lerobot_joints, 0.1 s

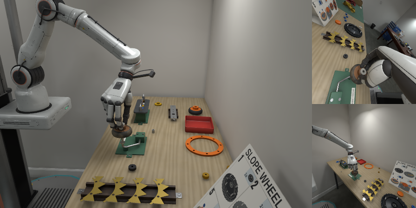R joints 8 24 102 -62 83 100, 564 -203 959, 1 0 -100, -38 -92 0, 27, tips 21 43 176, 34 92 178, 9 92 177, -14 61 80, -31 59 72. Torso joints 529. Base. Camera 744 -1102 1403, -3 93 -36, 100 4 1
{"j1.pos": 7.6, "j2.pos": 23.8, "j3.pos": 101.7, "j4.pos": -62.1, "j5.pos": 82.5, "j6.pos": 100.2, "grip.pos": 20, "thumb_x.pos": 20.8, "thumb_y.pos": 43.5, "thumb_z.pos": 176.4, "index_x.pos": 33.7, "index_y.pos": 91.8, "index_z.pos": 177.9, "middle_x.pos": 8.6, "middle_y.pos": 91.8, "middle_z.pos": 177.4, "ring_x.pos": -14.2, "ring_y.pos": 61.1, "ring_z.pos": 79.6, "little_x.pos": -31.0, "little_y.pos": 59.3, "little_z.pos": 72.2, "t1.pos": 528.5, "forward.pos": 0.0, "left.pos": 0.0, "turn_left.pos": 0.0}

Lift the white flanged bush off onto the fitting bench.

{"j1.pos": 7.6, "j2.pos": 23.8, "j3.pos": 101.7, "j4.pos": -62.1, "j5.pos": 82.6, "j6.pos": 100.1, "grip.pos": 9, "thumb_x.pos": 20.8, "thumb_y.pos": 49.0, "thumb_z.pos": 175.4, "index_x.pos": 33.1, "index_y.pos": 89.3, "index_z.pos": 177.4, "middle_x.pos": 8.6, "middle_y.pos": 89.3, "middle_z.pos": 176.9, "ring_x.pos": -14.6, "ring_y.pos": 60.8, "ring_z.pos": 79.7, "little_x.pos": -30.3, "little_y.pos": 58.9, "little_z.pos": 72.7, "t1.pos": 528.6, "forward.pos": -0.1, "left.pos": 0.2, "turn_left.pos": 0.0}
